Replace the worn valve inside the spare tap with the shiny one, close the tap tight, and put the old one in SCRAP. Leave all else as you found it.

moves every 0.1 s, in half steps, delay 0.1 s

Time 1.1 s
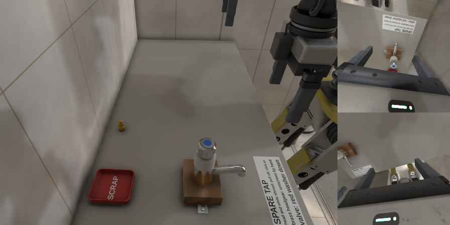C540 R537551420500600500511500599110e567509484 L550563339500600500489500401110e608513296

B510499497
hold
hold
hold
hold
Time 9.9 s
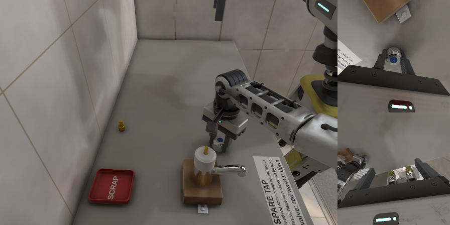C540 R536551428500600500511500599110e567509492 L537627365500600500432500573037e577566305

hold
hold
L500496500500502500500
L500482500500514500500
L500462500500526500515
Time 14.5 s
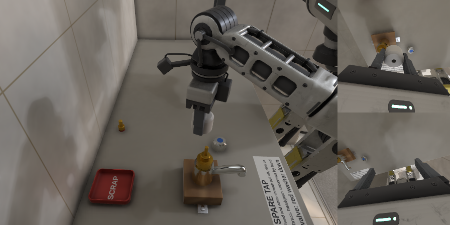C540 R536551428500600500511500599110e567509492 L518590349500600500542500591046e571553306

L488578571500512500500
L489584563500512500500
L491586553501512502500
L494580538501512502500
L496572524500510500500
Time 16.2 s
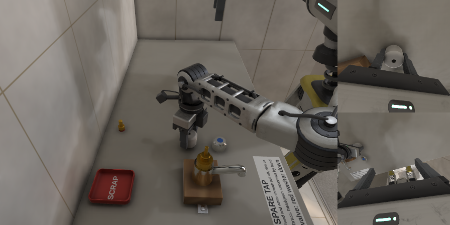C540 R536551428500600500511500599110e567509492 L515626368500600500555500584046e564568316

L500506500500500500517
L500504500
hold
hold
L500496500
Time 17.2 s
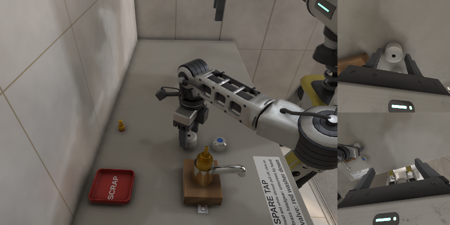C540 R536551428500600500511500599110e567509492 L515617368500600500550500587063e564563315

L507410461500492500495
L509418444500492500500
L512426432500490500500
L515436422500490500500
L515446419500490500500
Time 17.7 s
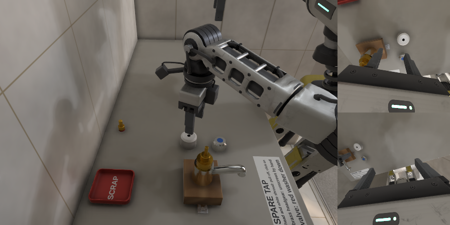C540 R536551428500600500511500599110e567509492 L517595354499600500542500591058e571554306

L513464420499490498500e545474464
L513486426500492497500
L511520440500492500500
L508548455500490500500
L503562475500490500500
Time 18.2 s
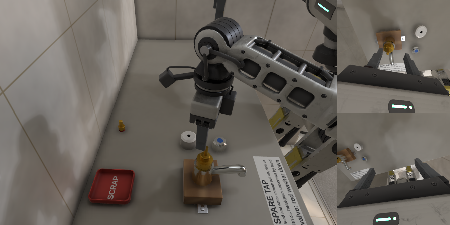C540 R536551428500600500511500599110e567509492 L521592335500600500534500594058e582551298

L501564489500492500500
L502552496500494500500
L500536500500498500489
L500520500
hold
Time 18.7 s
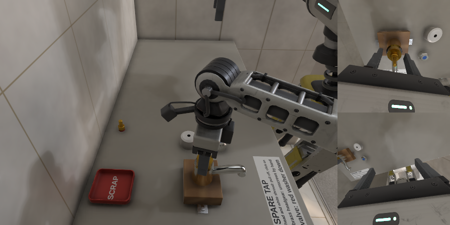C540 R536551428500600500511500599110e567509492 L521605333500600500530499596047e584554298

L500502500
L501500502500500500460
L501500502500500500460
L499500498500500500490
L499500498498500501490
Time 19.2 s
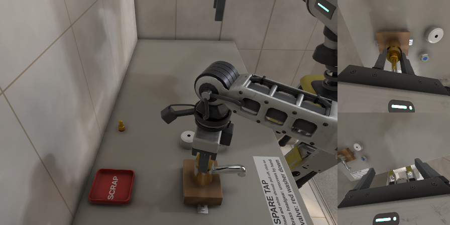C540 R536551428500600500511500599110e567509492 L521605333500600500530500596036e584554298

L499500498498500501490
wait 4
L499500498499454498500
L499500498499408498500
L499500498500388500500
L499500498498386501500
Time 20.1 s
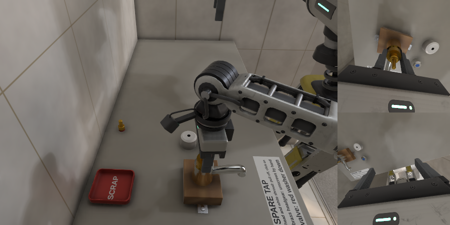C540 R536551428500600500511500599110e567509492 L521605333500600500478500598036e584554298

L499500498497386500500e502498499
L499500498499388498500
L500500497499388498500
L500500497497388500500
L500500497499388498500
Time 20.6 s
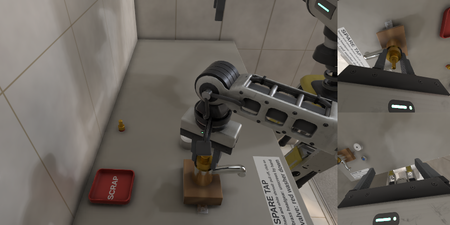C540 R536551428500600500511500599110e567509492 L521605333499600501405499531036e584554298

L500500497499388498500
L500500497498388497500
L500500497498388497500e494496502
L500500497499388498500
L500500497500388497500
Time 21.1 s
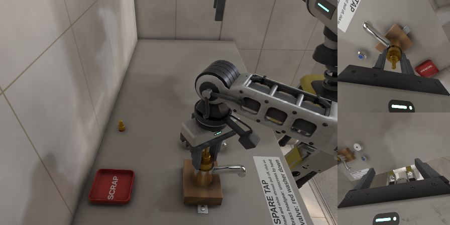C540 R536551428500600500511500599110e567509492 L521605333499600500424499434036e584554298

L500500497500388497500
L502500499500388497500
L502500499500388497500
L502500499500388497500
L502500499500390500500
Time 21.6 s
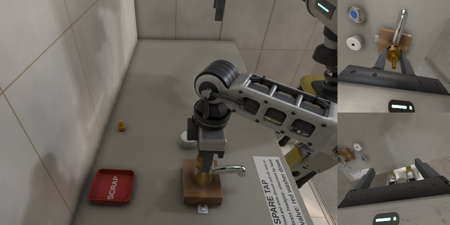C540 R536551428500600500511500599110e567509492 L521605333500600500518500402036e584555298

L502500499500390500500
L502500499500388500500e502498499
L502500499500388500500
L502500499500388497500
L502500499499390498500
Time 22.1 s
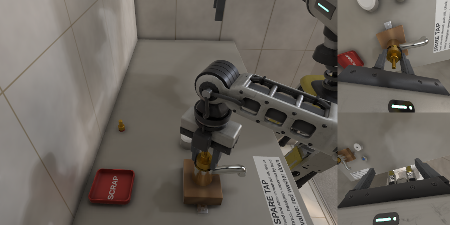C540 R536551428500600500511500599110e567509492 L521605333500600500593500464036e584556298

L500500500499390498500
L500500500499388498500e502498499
L500500500499388498500
L500500500499396498500
L500500500499434498500
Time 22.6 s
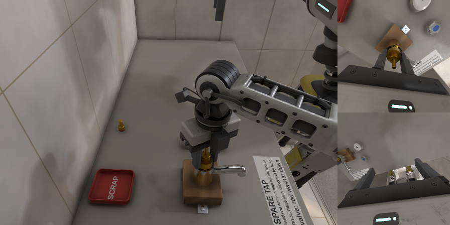C540 R536551428500600500511500599110e567509492 L521605333500600500580500560036e584556298

hold
hold
hold
L500500500502502499512
L500500500502512499500
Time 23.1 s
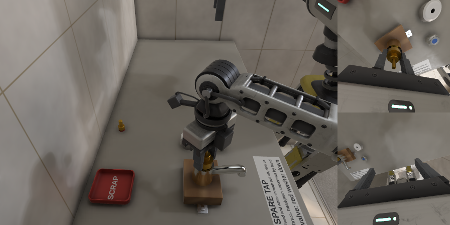C540 R536551428500600500511500599110e567509492 L521605333500600500574500568048e584556298

L500500500500550500500
L500500500500588500500
L500500500500606500500
L500500500500610500500
L500500500500610500500e499490498
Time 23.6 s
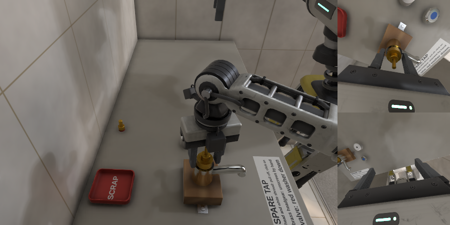C540 R536551428500600500511500599110e567509492 L521605333500600500600500499048e584556298

L500500500500610500500
L500500500501610502500
L500500500502610499500
L500500500500610500500
L500500500500610500500
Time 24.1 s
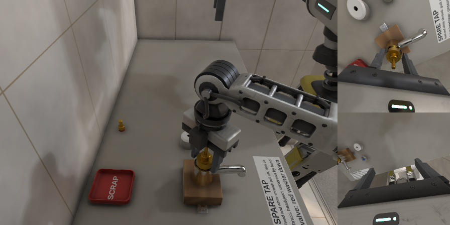C540 R536551428500600500511500599110e567509492 L521605333500600500552500414048e584555298

L502500499500610500500
L500500500500610500500
L500500500501610502500
L500500500502610499500
L500500500500610500500
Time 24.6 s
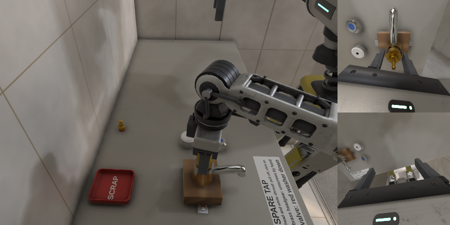C540 R536551428500600500511500599110e567509492 L521605333500600500454500411048e584555298

L498500501501610502500e502494499
L500500500500610500500
L500500497500610500500
L500500500500610500500
L500500500501610502500
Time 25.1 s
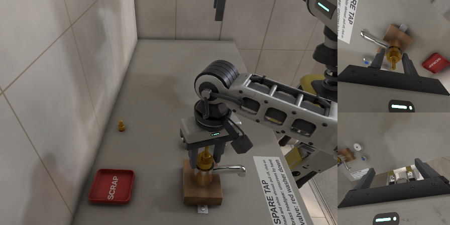C540 R536551428500600500511500599110e567509492 L521605333500600500400500492048e584555298

L500500500501610502500
L500500500500602500500
L500500500500566500500
hold
hold
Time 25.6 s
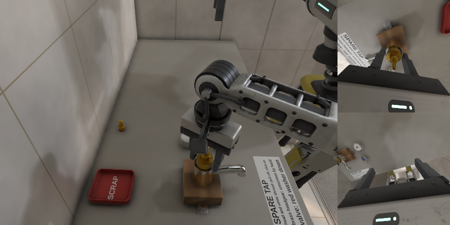C540 R536551428500600500511500599110e567509492 L521605333500600500419500558048e584555298

hold
L500500500500496500474
L500500500500488500500
L500500500500450500500e497492500
L502500499499412498500
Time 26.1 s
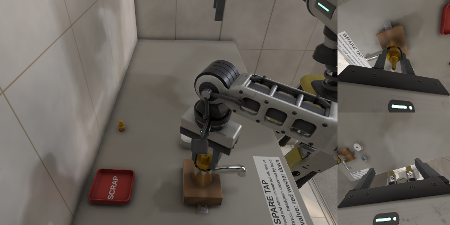C540 R536551428500600500511500599110e567509492 L521605333500600500410499544036e584554298

L502500499499394498500
L500500500499390498500
L500500500499390498500
L500500500499390498500
L500500500499390498500
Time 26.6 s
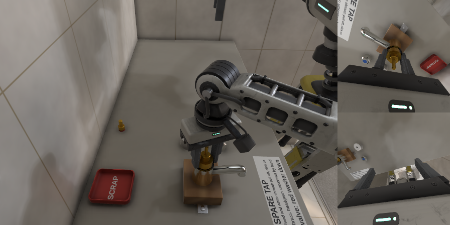C540 R536551428500600500511500599110e567509492 L521605333499600500414499449036e584555298

L500500500500390497500
L500500500502390499500
L500500500500388500500
L499500498500388500500e502496499
L499500498500390500500
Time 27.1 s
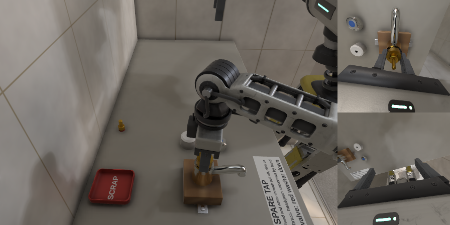C540 R536551428500600500511500599110e567509492 L521605333500600500499500400036e584555298

L499500498500390500500
L499500498500390500500
L499500498500390500500
L500500497500390500500
L500500497499390498500
